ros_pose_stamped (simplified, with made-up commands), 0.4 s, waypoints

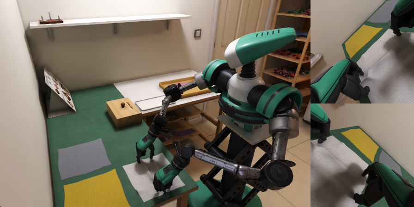R 567 -80 25, 0 0 -100, 99 14 0, 36, tips 15 11 124, 15 82 125, 6 44 74, -10 40 66, -21 39 60. L 561 121 22, 0 1 -100, -99 12 0, 21, tips 15 -21 124, 15 -73 126, 7 -43 75, -10 -41 66, -21 -39 60. Base. Camera 875 731 815, -36 -81 -47, -91 41 0
right_pose: {position: {x: 0.5671, y: -0.0798, z: 0.0254}, orientation: {x: 0.656, y: 0.755, z: 0.003, w: 0.001}}
right_gripper: {position: 0.0364}
right_thumb: {thumb_x: 0.0151, thumb_y: 0.0115, thumb_z: 0.1240}
right_index: {index_x: 0.0147, index_y: 0.0821, index_z: 0.1248}
right_middle: {middle_x: 0.0057, middle_y: 0.0437, middle_z: 0.0741}
right_ring: {ring_x: -0.0101, ring_y: 0.0400, ring_z: 0.0660}
right_little: {little_x: -0.0211, little_y: 0.0386, little_z: 0.0599}
left_pose: {position: {x: 0.5612, y: 0.1207, z: 0.0217}, orientation: {x: -0.664, y: 0.748, z: 0.004, w: 0.003}}
left_gripper: {position: 0.0215}
left_thumb: {thumb_x: 0.0152, thumb_y: -0.0213, thumb_z: 0.1245}
left_index: {index_x: 0.0152, index_y: -0.0726, index_z: 0.1258}
left_middle: {middle_x: 0.0066, middle_y: -0.0430, middle_z: 0.0745}
left_ring: {ring_x: -0.0096, ring_y: -0.0405, ring_z: 0.0663}
left_little: {little_x: -0.0212, little_y: -0.0393, little_z: 0.0597}
base: {forward: 0.0000, left: 0.0000, turn_left: 0.000}

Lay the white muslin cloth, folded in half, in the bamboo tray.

right_pose: {position: {x: 0.5675, y: -0.0800, z: 0.0212}, orientation: {x: 0.652, y: 0.758, z: -0.003, w: -0.001}}
right_gripper: {position: 0.0370}
right_thumb: {thumb_x: 0.0153, thumb_y: 0.0114, thumb_z: 0.1240}
right_index: {index_x: 0.0148, index_y: 0.0824, index_z: 0.1248}
right_ring: {ring_x: -0.0102, ring_y: 0.0400, ring_z: 0.0661}
right_little: {little_x: -0.0208, little_y: 0.0387, little_z: 0.0599}
left_pose: {position: {x: 0.5605, y: 0.1209, z: 0.0193}, orientation: {x: -0.664, y: 0.748, z: 0.004, w: 0.003}}
left_gripper: {position: 0.0213}
left_thumb: {thumb_x: 0.0155, thumb_y: -0.0209, thumb_z: 0.1241}
left_index: {index_x: 0.0152, index_y: -0.0724, index_z: 0.1258}
left_middle: {middle_x: 0.0066, middle_y: -0.0431, middle_z: 0.0747}
left_ring: {ring_x: -0.0096, ring_y: -0.0406, ring_z: 0.0665}
left_little: {little_x: -0.0210, little_y: -0.0393, little_z: 0.0593}
